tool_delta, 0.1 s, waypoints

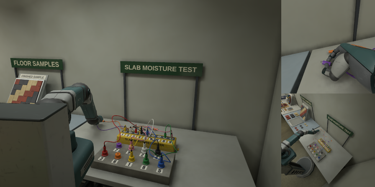R -362 573 1308, -58 61 53, 67 0 74, 2, tips 18 33 108, 18 56 109, 7 45 64. Base. Camera 597, 0 25 97, 100 0 0

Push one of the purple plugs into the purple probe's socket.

R549509441500499500498t503526481i506475480m500500500 B500500500
